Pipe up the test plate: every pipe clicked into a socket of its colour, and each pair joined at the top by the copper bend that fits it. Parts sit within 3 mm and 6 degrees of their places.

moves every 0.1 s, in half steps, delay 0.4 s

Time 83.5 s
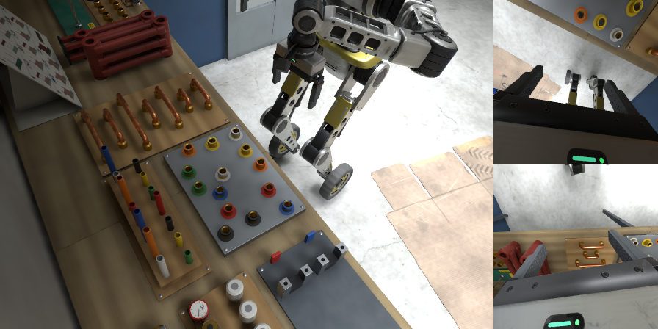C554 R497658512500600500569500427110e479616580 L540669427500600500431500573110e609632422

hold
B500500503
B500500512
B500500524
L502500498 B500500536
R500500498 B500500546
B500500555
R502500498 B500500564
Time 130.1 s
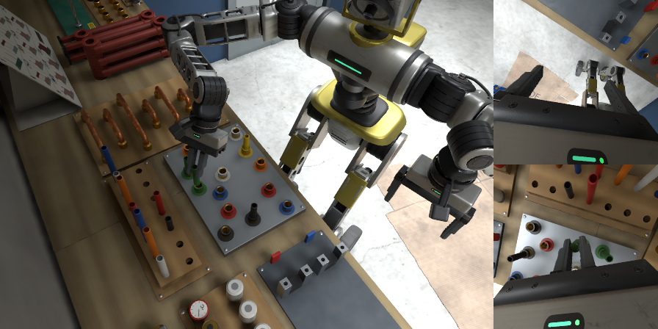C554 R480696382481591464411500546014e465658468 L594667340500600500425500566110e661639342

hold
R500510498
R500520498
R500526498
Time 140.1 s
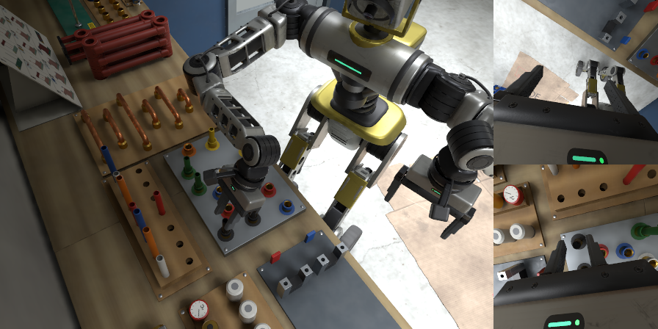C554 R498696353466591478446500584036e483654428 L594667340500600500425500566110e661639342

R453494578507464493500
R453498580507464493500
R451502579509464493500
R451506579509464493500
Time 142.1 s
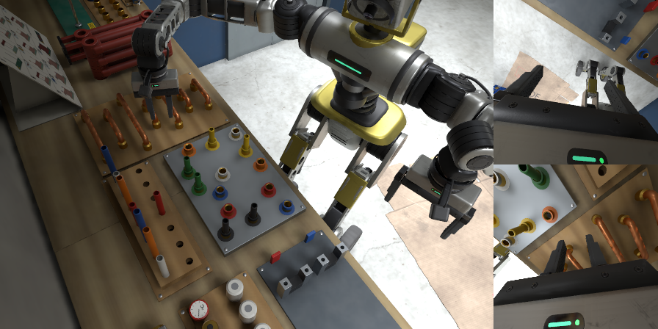C554 R451695432503600491403500476036e469653506 L594667340500600500425500566110e661639342

R473530540506478503500
R486526522504488503500
R494514509
R497506504
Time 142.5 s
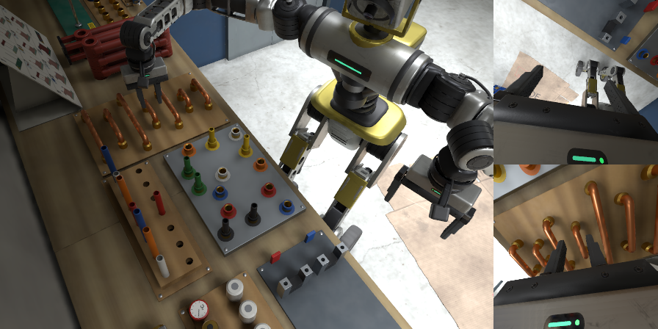C554 R442700446501600497411500455036e472652513 L594667340500600500425500566110e661639342

hold
hold
R500522500
R500546500
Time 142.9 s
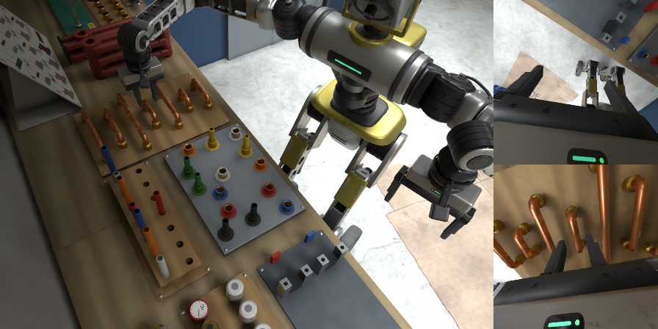C554 R438705452500600500416500446036e473652515 L594667340500600500425500566110e661639342

R500550500
R500538498
R500520498
hold
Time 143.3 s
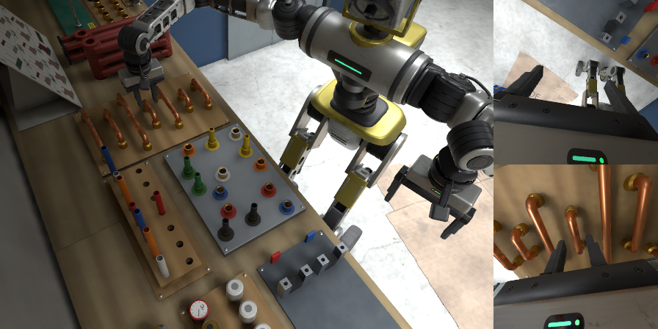C554 R438710452500600500416500446036e473653515 L594667340500600500425500566110e661639342

R500500500
R500500500500500500464
hold
hold
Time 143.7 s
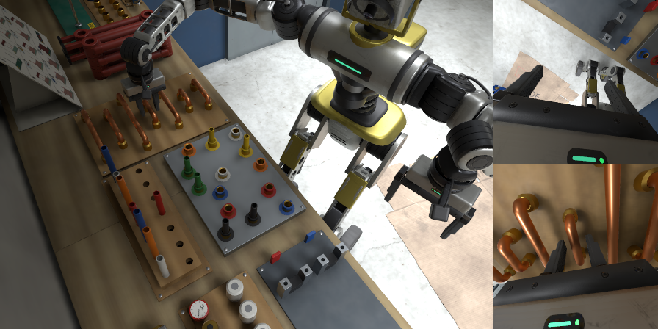C554 R438715452500600500416500446036e473654515 L594667340500600500425500566110e661639342

hold
R500496500
R500472500
R503446496
R510432485500508500500
R523432471500518500500
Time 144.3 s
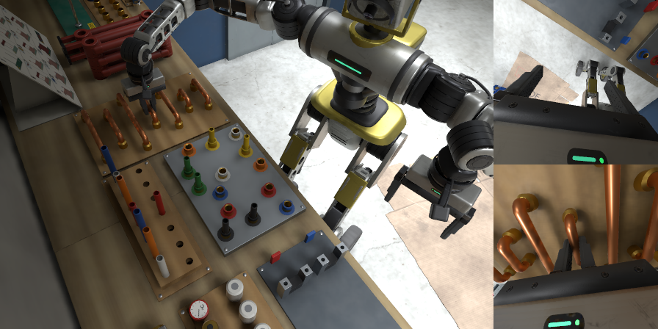C554 R438715452500600500416500446014e473654515 L594667340500600500425500566110e661639342

R538440451500528498500e484492473
R548448437500534498500
R554456428500536500500
R556464426500536500500
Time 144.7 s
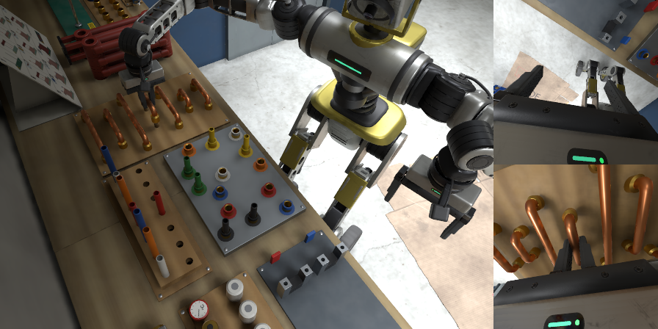C554 R439704450500600500414500450014e473652514 L594667340500600500425500566110e661639342

R559468424500538500500
R559472422500538500500
R559476422498538500500
R559478422498538500500
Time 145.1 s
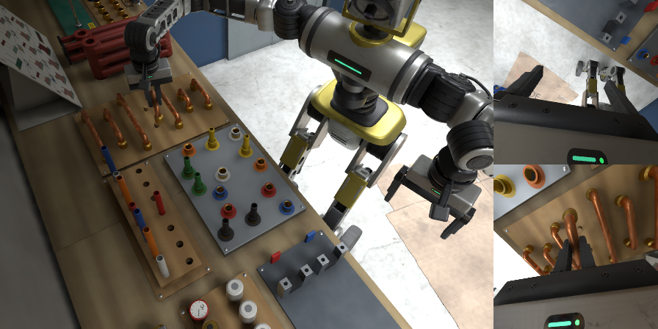C554 R450694437500600500404500472014e468652503 L594667340500600500425500566110e661639342

R559480422500538500500e491484418
R559482420500538500500e495472418
R561484421500538500500e500464421 Le500500500
R561488421498538500500e507470416
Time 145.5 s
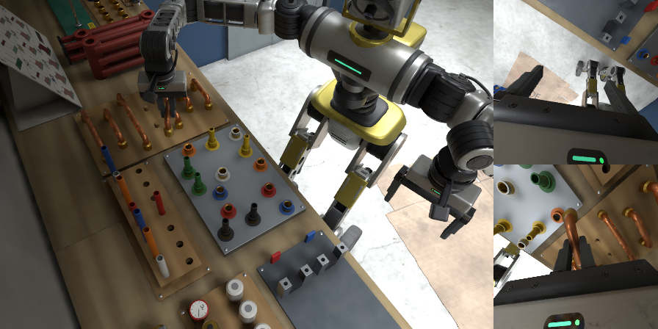C554 R462688420500600500400500500014e464652487 L594667340500600500425500566110e661639342

R559488420498538500500
R561490421500538500500
R561494421500538500500e523480417
R561496421498538500500e529470421
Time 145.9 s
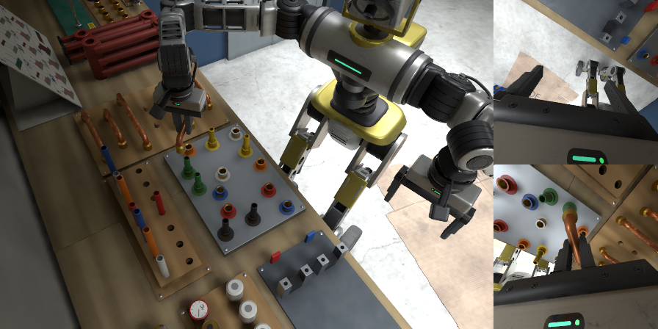C554 R474685405500600501403500524014e464647474 L594667340500600500425500566110e661639342

R559498420498536500500
R559504420500536500500
R561510423500538500500
R559516424498536500500
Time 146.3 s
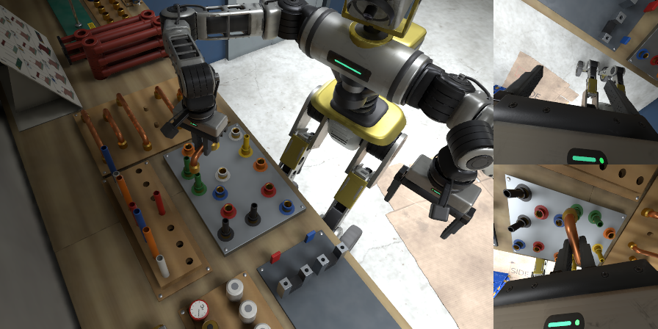C554 R488683386500600500415500553014e469642451 L594666340500600500425500566110e661639342

R549526435498532500500
R538534449500526500500
R523532469500516500500
R510524487498508500500
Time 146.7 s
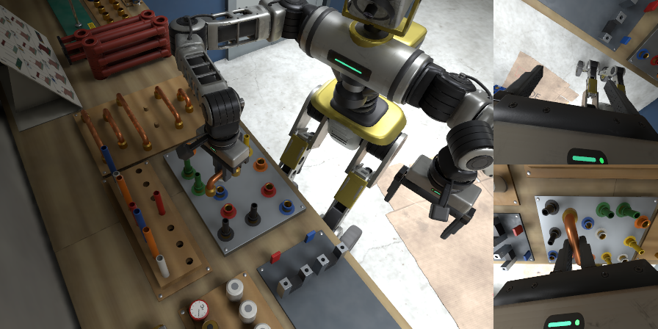C554 R499684371500600501430500572014e476640438 L594667340500600500425500566110e661639342

R503514496
R500504500500500500500
hold
hold
